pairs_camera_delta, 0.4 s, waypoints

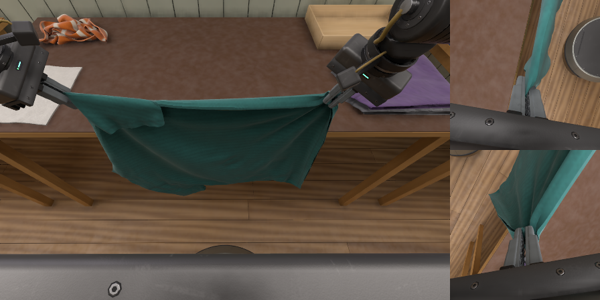R 226 -106 439, -11 27 96, -73 -68 11, 4. L -317 -102 438, 34 29 89, 2 95 -31, 3. Base. Head 0 57. Camera 504, 0 -54 -84

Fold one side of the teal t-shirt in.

R: position x=+0 y=+0 z=+0 rotation rx=+0.0 ry=+0.0 rz=-0.1 grip=-4 | L: position x=+0 y=+0 z=+0 rotation rx=+0.1 ry=+0.0 rz=-0.1 grip=-2 | base forward=+20 left=+0 turn_left=+0.0
